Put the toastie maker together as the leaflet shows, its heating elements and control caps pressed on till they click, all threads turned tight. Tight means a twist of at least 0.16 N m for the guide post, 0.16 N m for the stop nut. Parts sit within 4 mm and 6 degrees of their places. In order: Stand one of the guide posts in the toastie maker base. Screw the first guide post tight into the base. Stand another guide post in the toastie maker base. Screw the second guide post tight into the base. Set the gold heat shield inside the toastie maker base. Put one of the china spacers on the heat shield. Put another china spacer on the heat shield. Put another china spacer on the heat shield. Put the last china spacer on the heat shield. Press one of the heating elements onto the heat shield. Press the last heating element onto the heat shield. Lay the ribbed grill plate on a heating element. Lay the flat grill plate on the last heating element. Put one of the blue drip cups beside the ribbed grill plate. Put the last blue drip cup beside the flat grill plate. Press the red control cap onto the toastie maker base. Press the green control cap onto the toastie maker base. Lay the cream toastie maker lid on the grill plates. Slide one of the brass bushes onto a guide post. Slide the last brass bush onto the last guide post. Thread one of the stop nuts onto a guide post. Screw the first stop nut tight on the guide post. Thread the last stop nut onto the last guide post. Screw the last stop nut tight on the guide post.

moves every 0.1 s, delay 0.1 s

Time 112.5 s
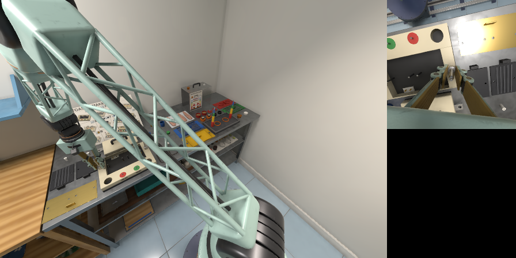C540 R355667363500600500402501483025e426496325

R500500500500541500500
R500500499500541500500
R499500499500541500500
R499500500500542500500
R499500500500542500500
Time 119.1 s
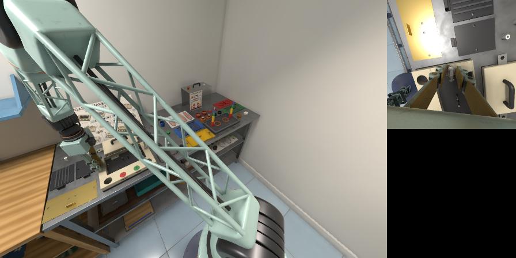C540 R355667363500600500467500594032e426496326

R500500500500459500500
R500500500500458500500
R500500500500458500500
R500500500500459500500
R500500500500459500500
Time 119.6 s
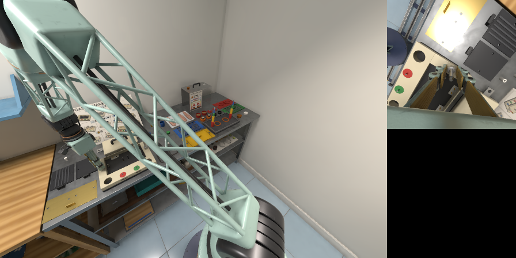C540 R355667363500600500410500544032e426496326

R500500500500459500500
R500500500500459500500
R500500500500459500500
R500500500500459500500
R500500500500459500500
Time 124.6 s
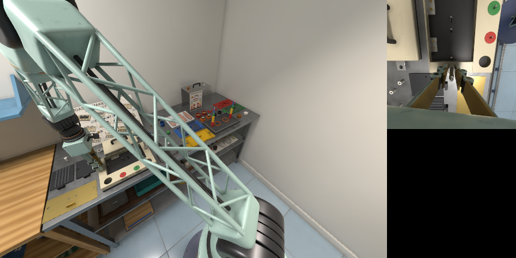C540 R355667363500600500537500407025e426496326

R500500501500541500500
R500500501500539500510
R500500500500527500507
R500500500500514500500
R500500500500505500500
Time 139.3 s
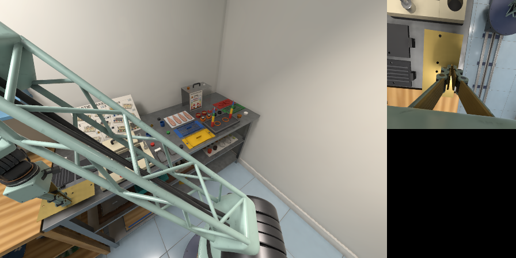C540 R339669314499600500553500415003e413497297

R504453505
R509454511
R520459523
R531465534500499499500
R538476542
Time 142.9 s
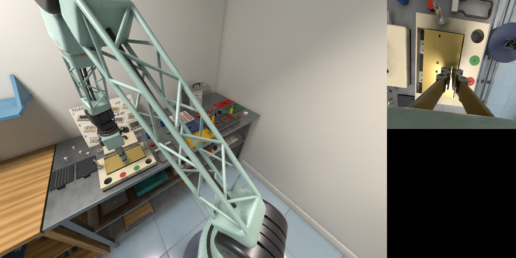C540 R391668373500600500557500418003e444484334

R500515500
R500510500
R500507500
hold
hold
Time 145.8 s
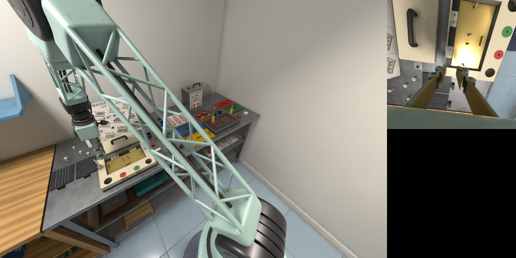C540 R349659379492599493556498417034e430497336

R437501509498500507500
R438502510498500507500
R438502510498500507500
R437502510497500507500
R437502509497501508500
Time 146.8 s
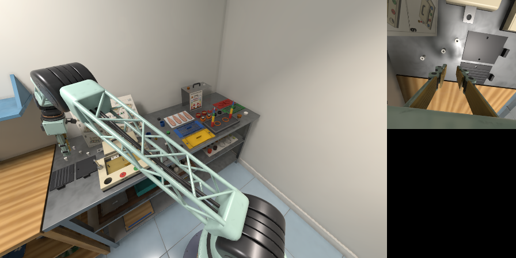C540 R290664389479596484556498417034e404540345

R480524503499500505500
R491515501500500504500
R496509502
R499503500
hold
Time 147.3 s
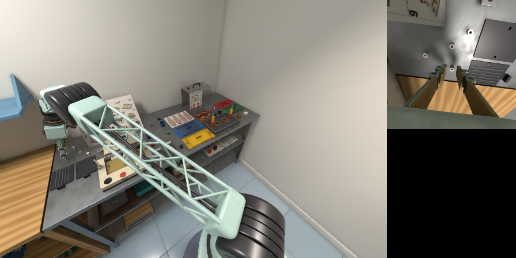C540 R282672390475595482556499417034e399556348

hold
hold
hold
R499502498500500500496
R498505497
R498510497
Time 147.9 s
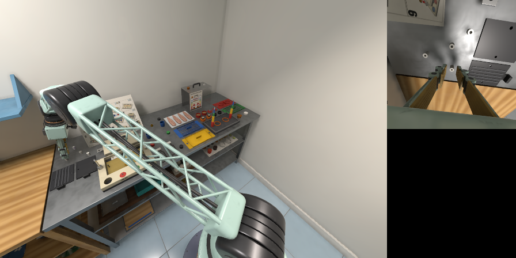C540 R282673390475595483556500417034e399554347

R500513499
R500512500
R500509500
R500505500
hold
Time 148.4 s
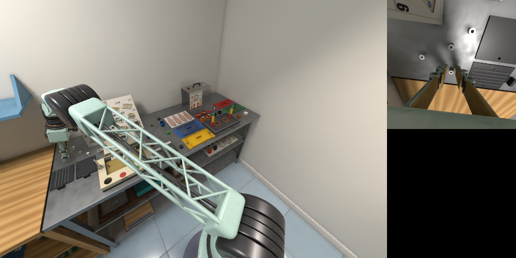C540 R281679389475595483556500417030e398558347

hold
R500499500500500500482
R500500500
hold
hold
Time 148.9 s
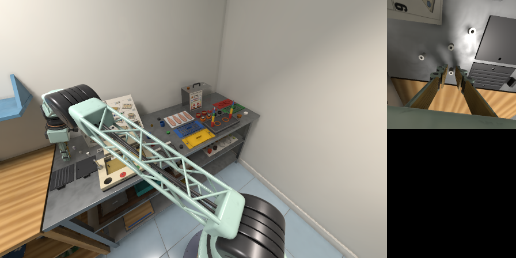C540 R282679389475595483556500417021e398557347

hold
hold
R500500500500500500496
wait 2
R500497500
R500492500
R501480500
R504470499
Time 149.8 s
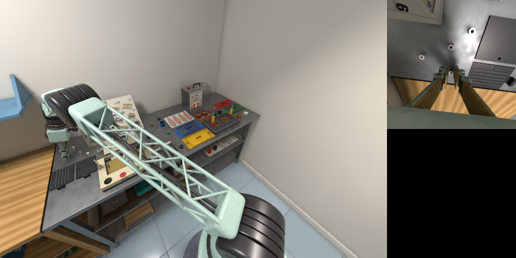C540 R282677389474595483556500417015e399557347

R516460496500499500500
R529457494
R541457492500498499500
R547461491499497498500
R552467489499497497500
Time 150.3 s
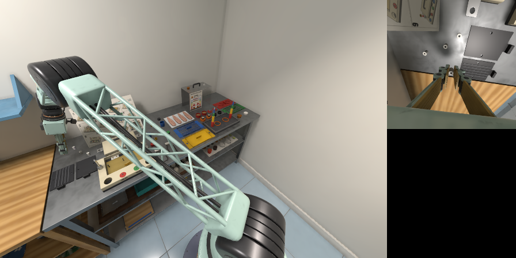C540 R292658387472595484557502418015e408532344

R556471489499497497500
R558480487499496497500
R559490488498496497500
R559498488498496497500
R560500488498496497500
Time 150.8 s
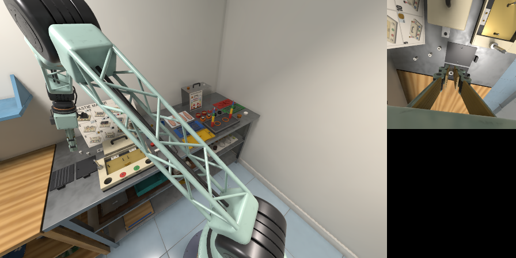C540 R324645380473595483561503421015e431499339

R560500487
R560501488499497497500
R557502488499496497500
R554504489499496497500
R543510491
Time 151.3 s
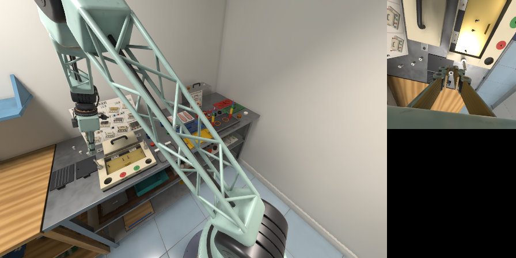C540 R352646374474595481564503424015e444486337

R528517494499498497500
R513525498
R504529499
R501528500
R500524500
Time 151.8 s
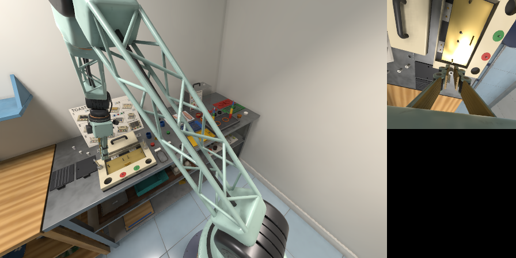C540 R366655371477595479567500426015e446486339

R500516500
R500509500
R500503500
hold
R500501500
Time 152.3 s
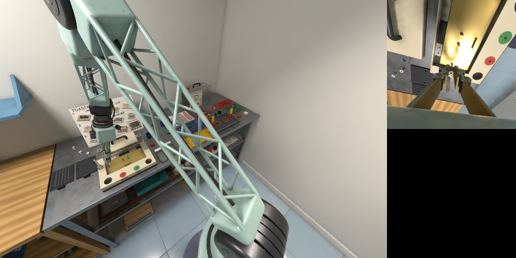C540 R366663371477595480567500426015e442490342

hold
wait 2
R500501500
R500503499
R500506499
R500507500
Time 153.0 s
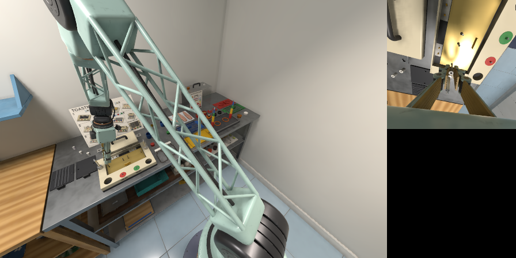C540 R366663371477595480567500426015e442490342

R500509500
R501510500
R500514500
R500516500
R500514500
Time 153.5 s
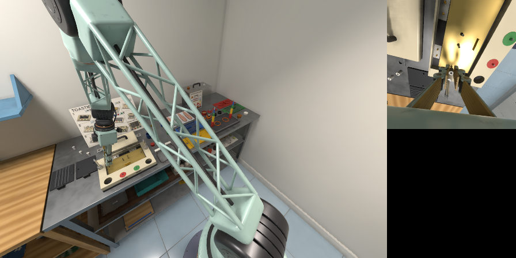C540 R366668371477595479567500426015e440493344

R500508500
R500503500500500500500
hold
hold
R500500500500500500510
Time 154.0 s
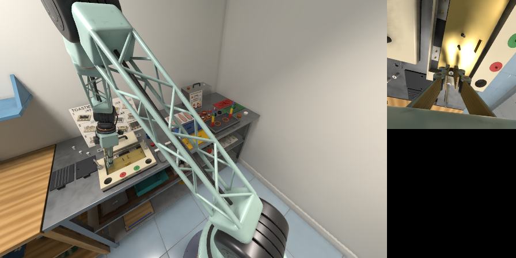C540 R366672371477595479567500426015e438496345

R500500500500500500508
hold
hold
hold
hold
R500497500
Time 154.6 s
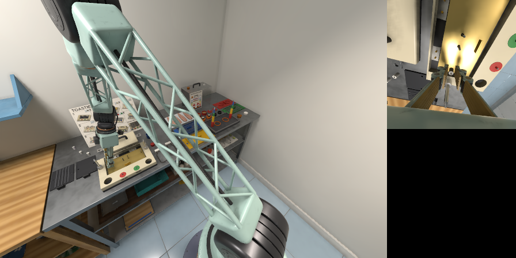C540 R366672371477595479567500426023e438496345

R500492500
R500480500
R500470500
R498460501
R494457503500499499511
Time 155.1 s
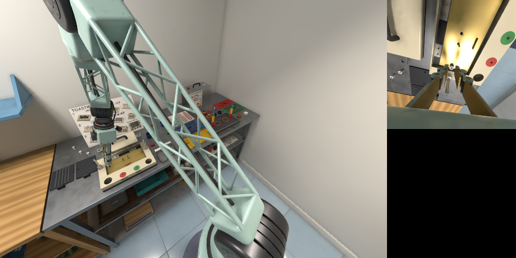C540 R366663371477595480567500426023e442491343

R481459508501499498500
R467464513503498497500
R454476519504498496500
R447487522505498495500
R443497523505497495500
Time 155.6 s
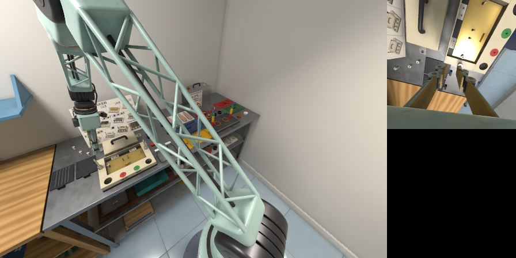C540 R351644378482597483569500427034e442487337

R443503523506497496500
R446512522506498497500
R448521521506498498500
R450529520506498498500
R453532519505498498500
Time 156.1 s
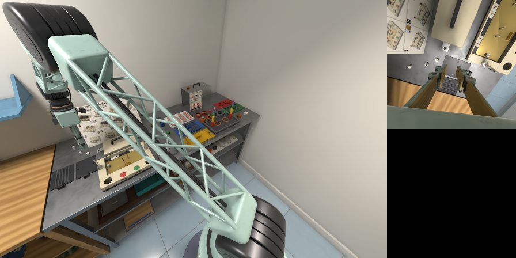C540 R323649389493599490572499431034e421510340

R456534518505498499500
R459532517505498499500
R462529516505498499500
R465527514505499499500
R471524512504499500500
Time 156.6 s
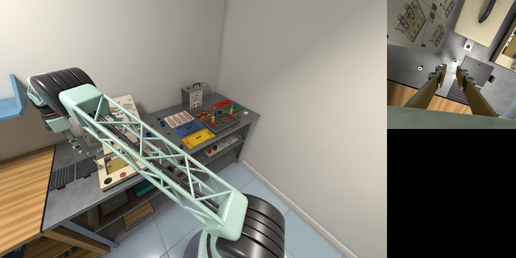C540 R302663398500600496575498434034e402543344

R479521508503499501500
R488518506
R494513503502500501500
R497508501
R499504500
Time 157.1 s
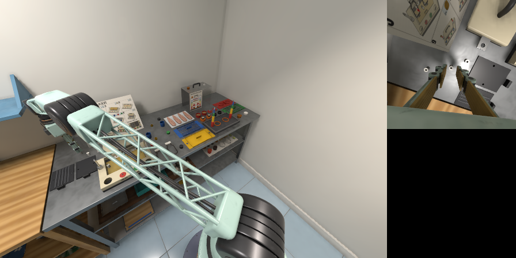C540 R295672401501600500575499434034e395564345

hold
hold
hold
hold
R500503500500500500496
R500506500
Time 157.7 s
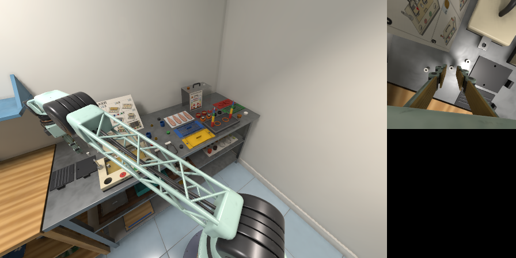C540 R295672401500600500575500434034e395563345

R500511500
R500514500
R500512501
R500508501
R500503500
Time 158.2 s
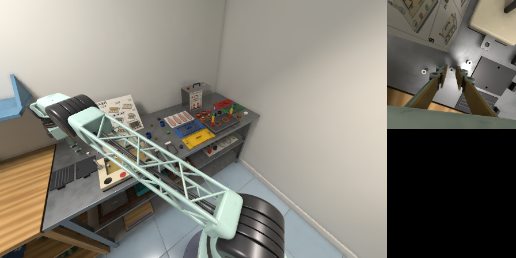C540 R295678401501600500575500434030e395566345

hold
hold
R500500500500500501482
hold
hold
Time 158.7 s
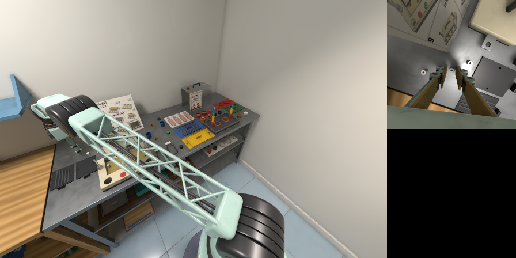C540 R295679401500600500575500434030e395566345

hold
hold
hold
R500496500
R500490500
R503478499
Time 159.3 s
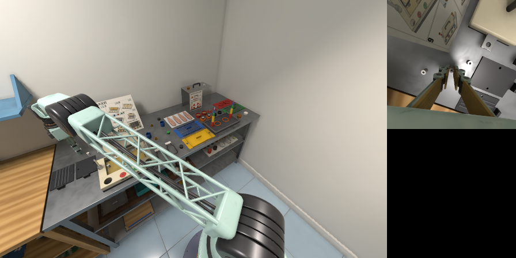C540 R295678401500600500575500434015e395565345

R507469499
R518467496
R527474494
R538482491
R544488490
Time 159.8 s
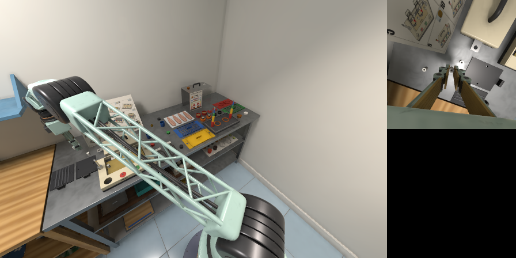C540 R303664399499600501575501434015e403540343

R550494488
R555496487
R560496486
R562496486
R562497486
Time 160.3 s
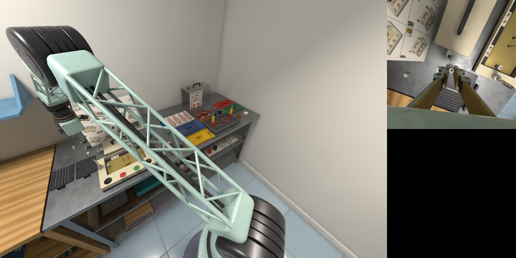C540 R328662393498600501575503434015e416516340

R562498486
R562497486498499497500
R562497487
R559498487
R556498487
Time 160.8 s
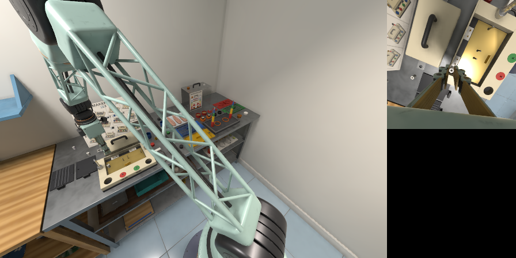C540 R361660386497600501576503435015e434494336

R545500490
R529504494
R514508498
R504508500
R500506500
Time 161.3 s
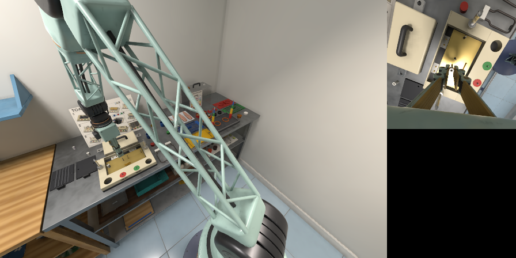C540 R381661381498600500576502435015e443486335

R499503500500500499500
hold
hold
hold
hold
R500502500
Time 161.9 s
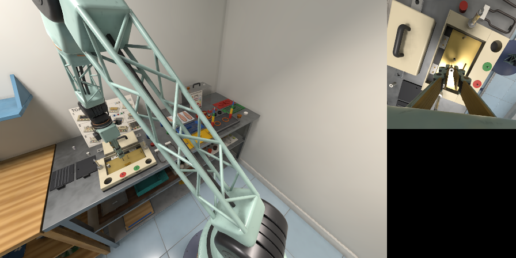C540 R381663381499600500576500435015e442487336

R500504500
R500506500
R500507500
R500509500
R500510500
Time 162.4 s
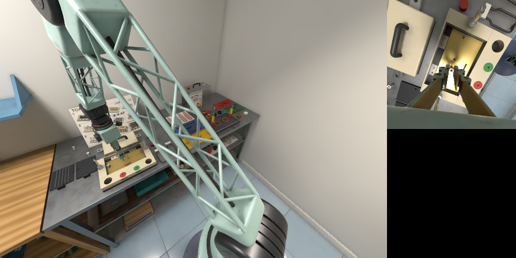C540 R381666381500600500576500435015e441489337

R500513500
R500516500
R500514500
R500509500
hold
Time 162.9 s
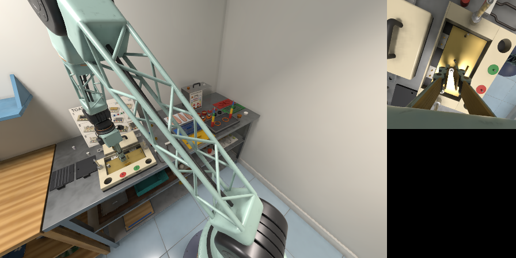C540 R381672381500600500576500435015e438493339

hold
R500501500500500500508
hold
R500500500
hold
hold
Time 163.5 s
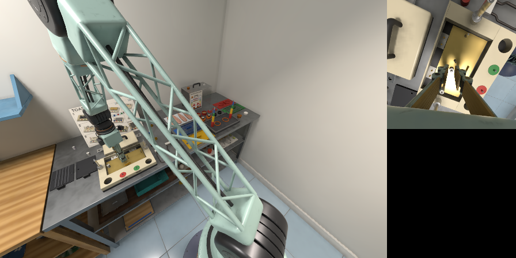C540 R381672381500600500576500435023e438493339

hold
R500496500
R500490500
R499480500
R496475501500498500511
R486478504500492500500
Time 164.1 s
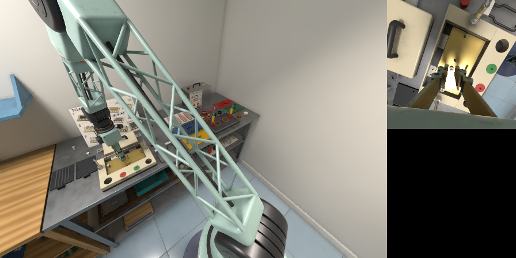C540 R381668381499600500576501435023e440490338

R473486507500486500500
R457495510500478499500
R445499512500472499500
R439501514500469500500
R439502514500468501500
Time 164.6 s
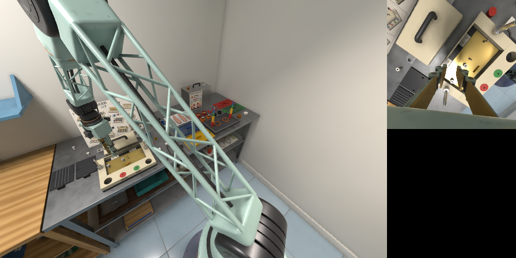C540 R364661385500600500592499461034e434494337

R439501514501468502500
R437502514501468502500
R439503514501468502500
R439507514501468502500
R442514513501470503500
